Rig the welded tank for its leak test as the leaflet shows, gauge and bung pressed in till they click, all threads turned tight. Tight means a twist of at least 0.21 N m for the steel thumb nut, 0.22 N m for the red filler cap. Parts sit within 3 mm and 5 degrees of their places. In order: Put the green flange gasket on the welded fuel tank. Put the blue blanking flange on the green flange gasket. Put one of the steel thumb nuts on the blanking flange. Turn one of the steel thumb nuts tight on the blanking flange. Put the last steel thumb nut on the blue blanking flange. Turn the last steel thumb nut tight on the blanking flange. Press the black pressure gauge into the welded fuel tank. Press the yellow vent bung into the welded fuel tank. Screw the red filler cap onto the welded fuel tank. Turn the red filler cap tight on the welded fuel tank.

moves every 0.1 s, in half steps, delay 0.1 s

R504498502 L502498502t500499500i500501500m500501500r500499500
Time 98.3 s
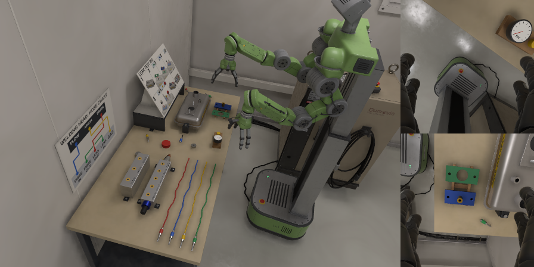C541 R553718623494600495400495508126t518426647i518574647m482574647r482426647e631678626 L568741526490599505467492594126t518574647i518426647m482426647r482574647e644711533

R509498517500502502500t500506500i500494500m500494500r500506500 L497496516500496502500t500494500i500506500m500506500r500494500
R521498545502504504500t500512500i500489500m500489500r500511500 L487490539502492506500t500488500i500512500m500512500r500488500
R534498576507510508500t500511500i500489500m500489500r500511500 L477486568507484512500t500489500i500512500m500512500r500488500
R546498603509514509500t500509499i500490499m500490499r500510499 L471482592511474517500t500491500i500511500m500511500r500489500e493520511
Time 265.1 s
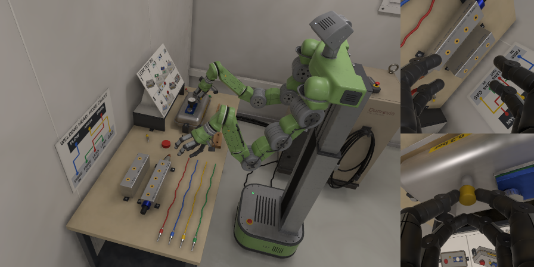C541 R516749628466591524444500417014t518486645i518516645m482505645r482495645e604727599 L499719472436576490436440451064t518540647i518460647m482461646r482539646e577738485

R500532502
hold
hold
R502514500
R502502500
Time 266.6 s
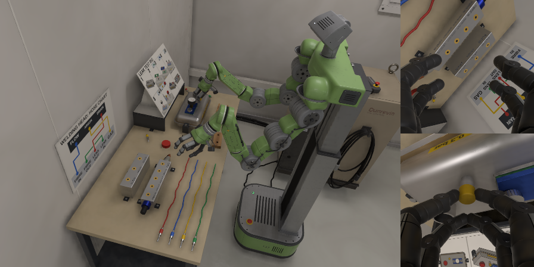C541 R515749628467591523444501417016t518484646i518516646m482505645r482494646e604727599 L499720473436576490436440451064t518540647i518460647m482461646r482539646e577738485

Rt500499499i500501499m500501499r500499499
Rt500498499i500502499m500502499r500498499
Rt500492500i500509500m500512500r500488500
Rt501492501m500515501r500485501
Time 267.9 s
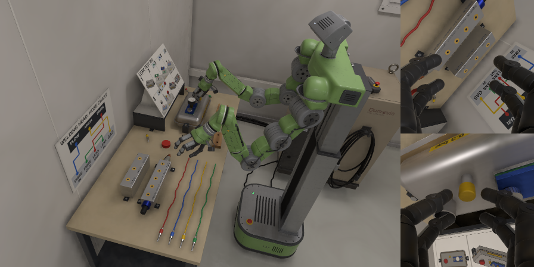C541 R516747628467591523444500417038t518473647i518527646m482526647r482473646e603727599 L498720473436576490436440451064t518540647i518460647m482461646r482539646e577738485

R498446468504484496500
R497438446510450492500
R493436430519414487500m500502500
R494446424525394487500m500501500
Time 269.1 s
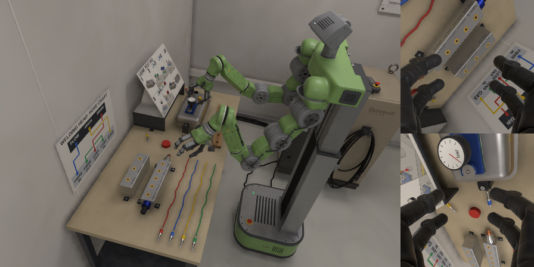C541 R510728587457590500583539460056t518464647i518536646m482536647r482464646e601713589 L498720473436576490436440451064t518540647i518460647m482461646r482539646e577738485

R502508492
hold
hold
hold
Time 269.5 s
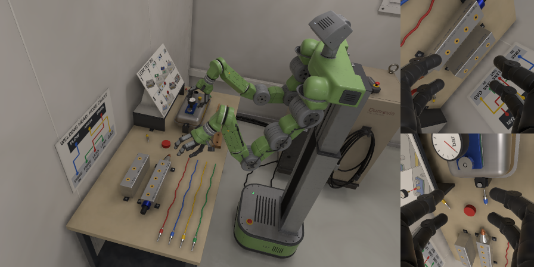C541 R510730585457590499584540464056t518464647i518536646m482536647r482464646e602714588 L499720473436576490436440451064t518540647i518460647m482461646r482539646e577738485

hold
B501503500
B504510500
B509522500
B514533499
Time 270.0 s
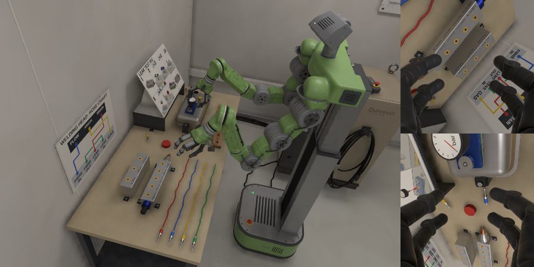C541 R509729584457590498584540464056t518464647i518536646m482536647r482464646e601714586 L498719472436576490436440451064t518540647i518460647m482461646r482539646e576738484

B519544499
B522551499
B524557499
B525559499
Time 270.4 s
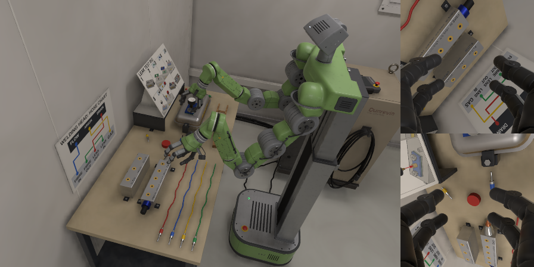C541 R498730569457590499584540463056t518464647i518536646m482536647r482464646e590714572 L487719457436576490436440452064t518540647i518460647m482461646r482539646e565738469

B525559499
B524557499
B522552499
B519546499
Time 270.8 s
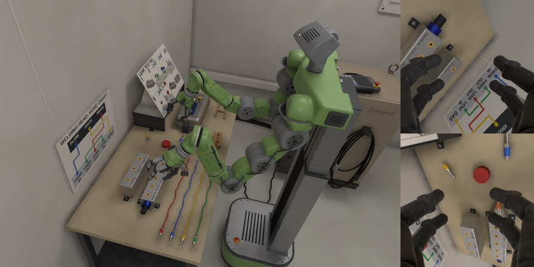C541 R482730548457590499584540463056t518464647i518536646m482536647r482464646e575714551 L470720436436576490436440452064t518540647i518460647m482461646r482539646e549738448

B515537499
B511526499
B506514500
hold
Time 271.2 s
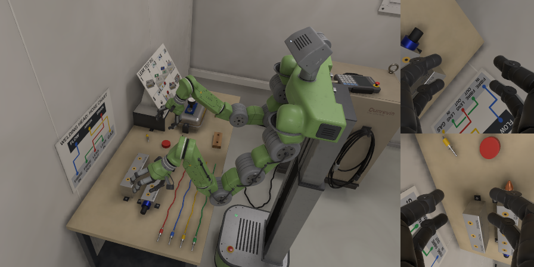C541 R472730534457590499584540463056t518464647i518536646m482536647r482464646e565714537 L460720422436577491436441452064t518540647i518460647m482461646r482539646e539738435

hold
hold
hold
hold
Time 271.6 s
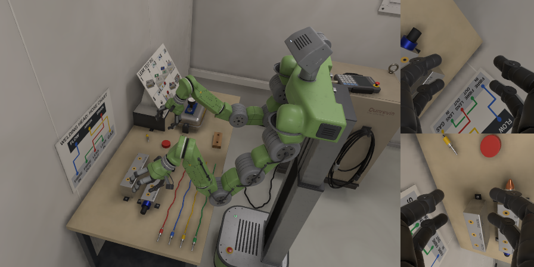C541 R472729535457590499584540463056t518464647i518536646m482536647r482464646e565714536 L460719423436576490436440452064t518540647i518460647m482461646r482539646e538738434

hold
hold
hold
hold
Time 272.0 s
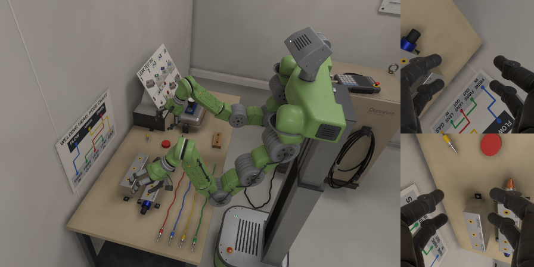C541 R471730533457590499584540463056t518464647i518536646m482536647r482464646e564714536 L459720421436576491436441452064t518540647i518460647m482461646r482539646e538738433

hold
R502522508506486494500
R499546514515468487500
R497566522523444479500
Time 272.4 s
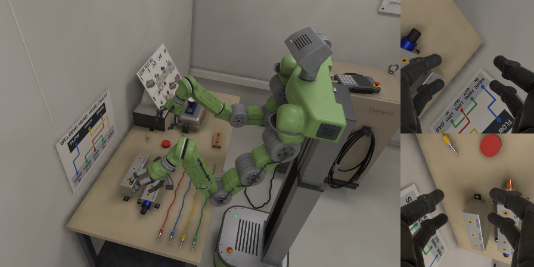C541 R472731534458591499586539466056t518464647i518536646m482536647r482464646e564714536 L460720422436576491436440452064t518540647i518460647m482461646r482539646e538738433

R495574524527426473500
R497578524525416469500
R497574524521412469500
R497578524515412469500
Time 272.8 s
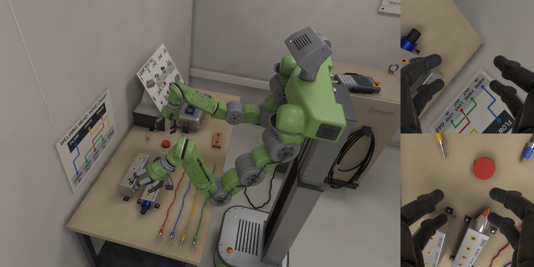C541 R471746539477597499596523517056t518464647i518536646m482536647r482464646e559710538 L459720422436576491436440452064t518540647i518460647m482461646r482539646e538738433

R497580524509416470500
R499572520505438478500
R501556516502466490500
R502534508500486498500
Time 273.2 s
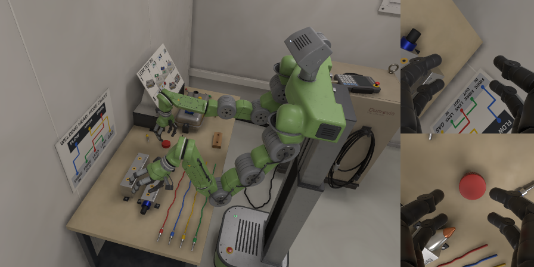C541 R470763543499600499574501568056t518464647i518536646m482536647r482464646e549704540 L459720422436576490436440452064t518540647i518460647m482461646r482539646e538738433

R502514504
hold
R504500500
hold
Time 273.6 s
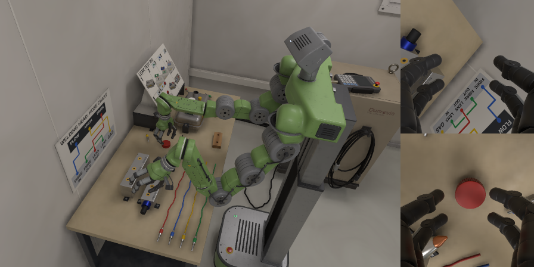C541 R470768544500600499569500572056t518464647i518536646m482536647r482464646e548706540 L460720422436576491436440452064t518540647i518460647m482461646r482539646e538738433

hold
R504514504
R508528506502500500500
R508536506
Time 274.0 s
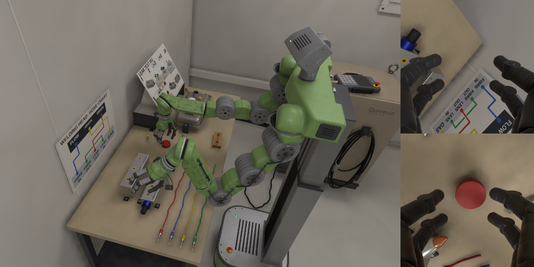C541 R470769544500600499569500572056t518464647i518536646m482536647r482464646e548706540 L459720422436576491436440452064t518540647i518460647m482461646r482539646e538738433

R506534506
R504528504
R504520502
R502512500
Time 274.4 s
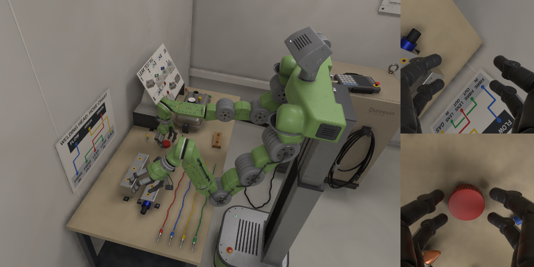C541 R471776545500600500569499572056t518464647i518536646m482536647r482464646e548710541 L459720422436576491436440452064t518540647i518460647m482461646r482539646e538738433

hold
R502500500
hold
hold
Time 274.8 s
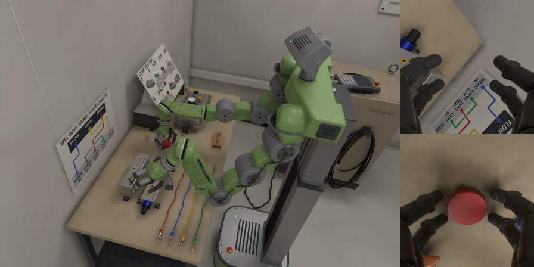C541 R471778545500600500569500572056t518464647i518536646m482536647r482464646e548710541 L459720422436576491436440452064t518540647i518460647m482461646r482539646e538738433

hold
Rt500506500i500495500m500495500r500505500
Rt500511500i500489500m500489500r500511500
Rt500512500i500488500m500488500r500512500
Rt500504499i500495499m500495499r500505499
Rt500513496i500481494m500481494r500519494
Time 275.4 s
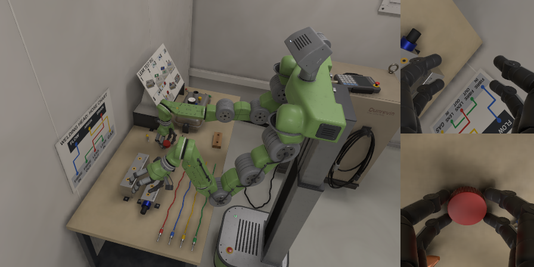C541 R471778545500600500569500572038t518473647i518527646m482527647r482473646e548711541 L459720422436576491436440452064t518540647i518460647m482461646r482539646e538738433

Rt500523491i500468487m500467486r500531487
Rt500529487i500461481m500460480r500539481
Rt500527488i500463482m500463482
R504490502t500525489i500466484m500466483r500535483
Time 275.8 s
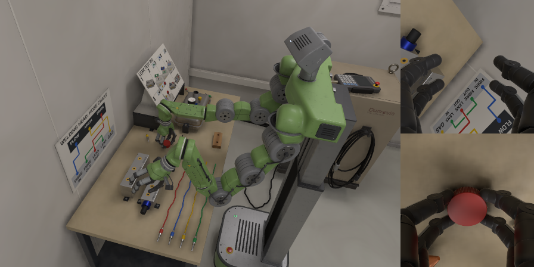C541 R471778545500600500569500572030t518477646i518522645m482523645r482477645e548711541 L459720422436576491436440452064t518540647i518460647m482461646r482539646e538738433

R508476504t500523490i500468485m500467485r500533485
R514456513t499522491i500469486m500469486r500531486
R523436525t499521492i500470487m500470487r500530487
R532418539500498500500
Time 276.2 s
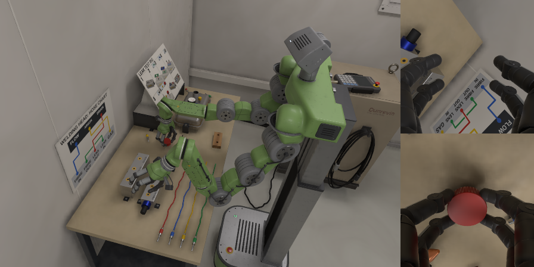C541 R472773546500600500569500572029t519478645i518523645m482523645r482477645e550710541 L459720422436576491436440452064t518540647i518460647m482461646r482539646e538738433

R544406556t499520492m500471487
R553404568500496498500i500471488m500471488r500529488
R557406578500496498500i500472488
R557414584500494498500
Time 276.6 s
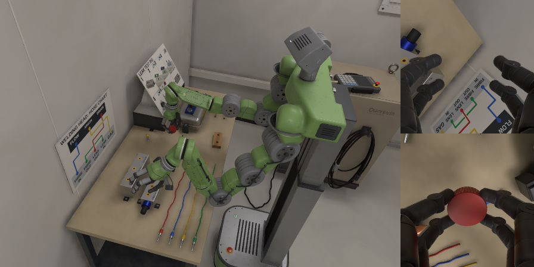C541 R480755556499600500568501573030t519477645i518523645m482523645r482477645e557704545 L460720422436576491436440452064t518540647i518460647m482461646r482539646e538738433

R558420590500494496500e525462537
R560430597500494496500e520470539
R558440602500496498500e518476543
R558450610500494498500e516478547
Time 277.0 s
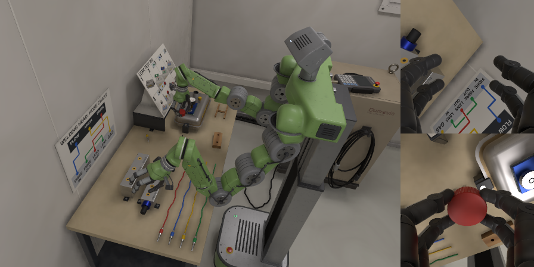C541 R493737577499600500565501576030t519477645i518523645m482523645r482477645e565696554 L459720422436576491436440452064t518540647i518460647m482461646r482539646e538738433

R557460614500494498500e514476549
R555474618500494498500
R553488620500494498500
R549504620
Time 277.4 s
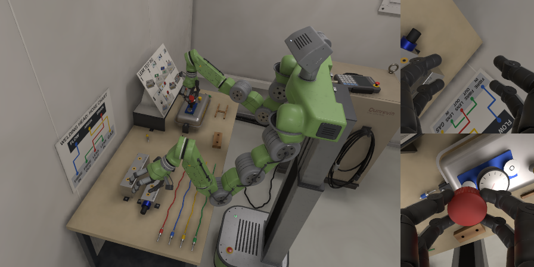C541 R503731597499600500562501579030t519477645i518523645m482523645r482477645e568692562 L460720422436576491436440452064t518540647i518460647m482461646r482539646e538738433

R545518620502496498500
R541534618502496500500
R535548616502496500500
R528552599502496500500
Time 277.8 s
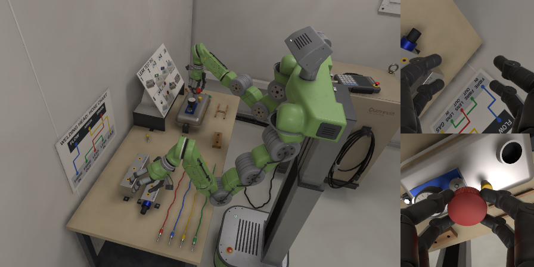C541 R513734622500600499559501581030t519477645i518523645m482523645r482477645e569691574 L460720422436576491436440452064t518540647i518460647m482461646r482539646e538738433

R519548573
R510536544
R505522522
R502510506
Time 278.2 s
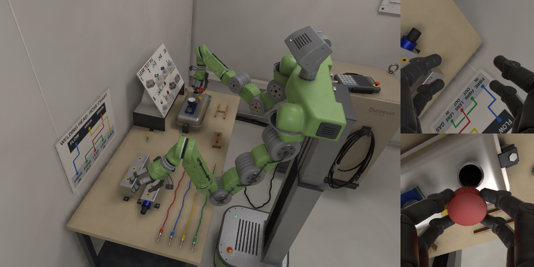C541 R517744639501600499558500582030t519477645i518523645m482523645r482477645e569694583 L460719422436576490436440452064t518540647i518460647m482461646r482539646e538738433

R502504500502500502500
hold
hold
hold
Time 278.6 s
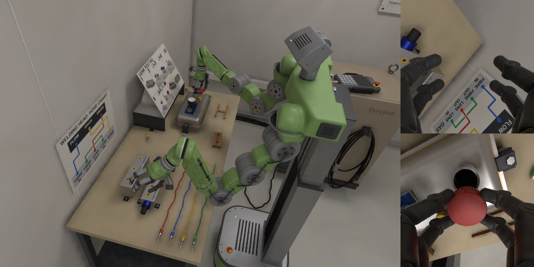C541 R517746640500600500558500582030t519477645i518523645m482523645r482477645e569696584 L460720422436576490436440452064t518540647i518460647m482461646r482539646e538738433

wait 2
R500498494
hold
Ri501472489m501472488r501529488
hold
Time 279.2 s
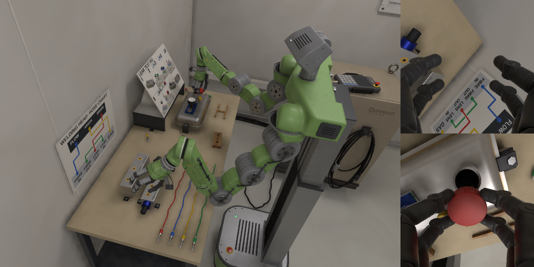C541 R517746639500600500558500582030t519477645i518523645m482523645r482477645e569696583 L460720422436576490436440452064t518540647i518460647m482461646r482539646e538738433

hold
R496500504
R488502510t499519493i501472488m501472488r501528488
R484502511
R486502509
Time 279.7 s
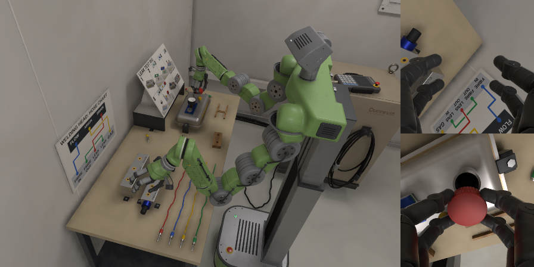C541 R516746640500600500558500582030t518477645i518523645m482523645r482477645e568695585 L460720422436576490436440452064t518540647i518460647m482461646r482539646e538738433

R488502508i501472488m501472488r501528488
R492502506i501472488m501472488r501528488
R494502504i501472489m501472489r501528489
R496502504i501472489m501472489r501528489
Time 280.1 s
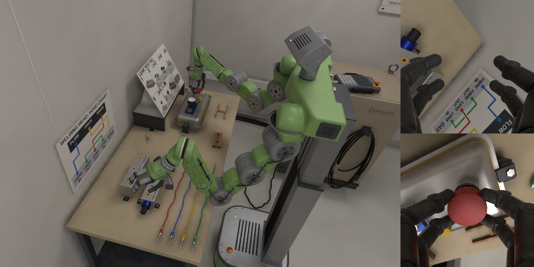C541 R512747643500600500558500582030t518477645i518523645m482523645r482477645e565694587 L460720422436576490436440452064t518540647i518460647m482461646r482539646e538738433

R498502502i501472489m501472489r501528489
R498502500i501473489m501472489r501528489
R500502498i501473489m501472489r501527489
R502502498i501473489m501473489r501527489
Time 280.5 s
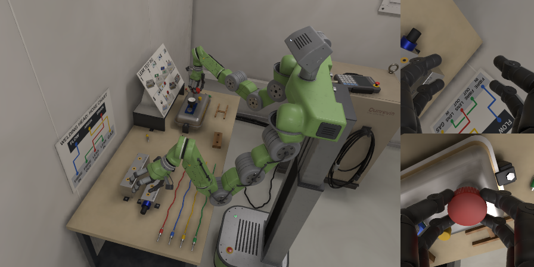C541 R512748643500600500558500582030t518477645i518523645m482523646r482477645e564694588 L460720422436576490436440452064t518540647i518460647m482461646r482539646e538738433

R502502498i501473489m501473489r501527489
R502504498i501473489m501473489r501527489
R502506498t500518493i501473489m501473489r501527489
R502508498i501473489m501473489r501527489
